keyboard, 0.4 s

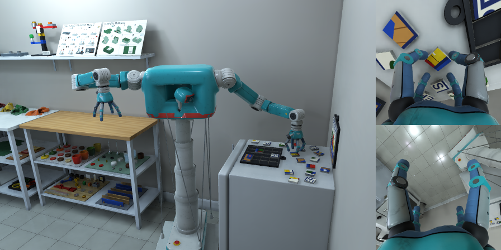R -450 422 1507, 0 100 0, 99 0 -14, 126, tips 0 -73 123, 72 0 123, 0 72 123, -72 0 123. L 613 717 1630, 0 100 -1, -100 0 2, 56, tips 0 35 123, 34 0 123, 0 -35 123, -35 0 123. Base. Camera 756, -1 31 95, 100 4 0

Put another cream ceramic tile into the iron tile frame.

L> f19 w1 q1
